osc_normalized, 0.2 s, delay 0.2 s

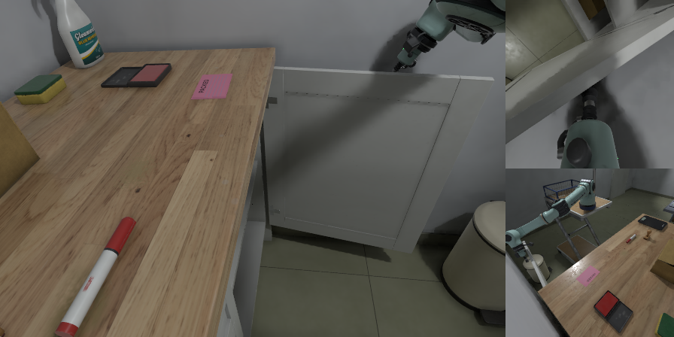R 388 -811 839, 50 -3 -87, 82 -32 48, 40. Camera 620 -4 1199, 15 -75 -65, -99 -14 -8

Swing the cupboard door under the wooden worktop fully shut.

[0.013, 0.090, 0.001, 0.000, 0.000, 0.000, -1.00]
